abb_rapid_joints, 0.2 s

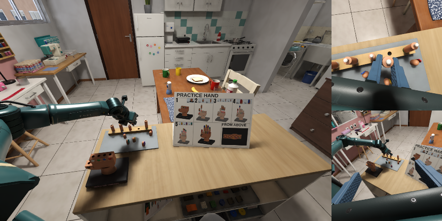R joints 53 68 3 139 -62 67 9, 299 -150 516, 42 84 -35, 90 -43 3, 110. L joints 75 62 -94 91 -120 48 44, 572 375 107, 52 3 -85, 4 -100 -1, 19. Torso joints 444. Base. Camera 113 27 587, 77 25 -59, 31 -95 0
T_ROB_R: MoveAbsJ [52.8,67.7,2.8,138.6,-62.4,67.4,8.6], vmax, fine, tool0;
T_ROB_R: g_MoveTo 110.0;
T_ROB_L: MoveAbsJ [75.1,62.4,-94.1,90.8,-119.9,47.8,43.6], vmax, fine, tool0;
T_ROB_L: g_MoveTo 19.1;
Set_torso [443.8];
Set_base [0.0,0.0,0.0];

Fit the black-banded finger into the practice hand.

T_ROB_L: MoveAbsJ [76.4,75.8,-93.2,100.8,-107.8,44.8,21.9], vmax, fine, tool0;
T_ROB_L: g_MoveTo 0.1;
Set_base [-0.1,0.0,0.0];
